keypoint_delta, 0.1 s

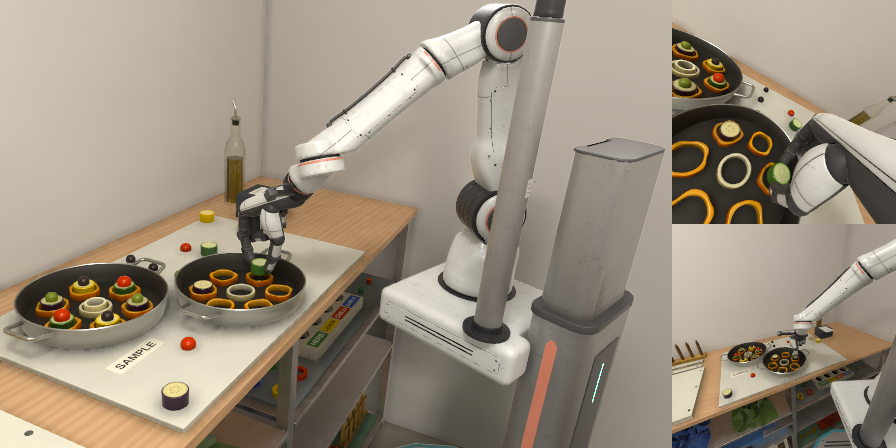R -126 530 1143, -1 100 0, -76 -1 65, 19, tips 20 38 176, 21 94 177, 10 64 89, -14 61 79, -32 59 72. Base. Camera 599, 3 35 93, 100 -8 0

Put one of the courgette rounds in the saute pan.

R499511499488499511511500491t501508498i502493499m500500500r499500500l501500500 B500500500
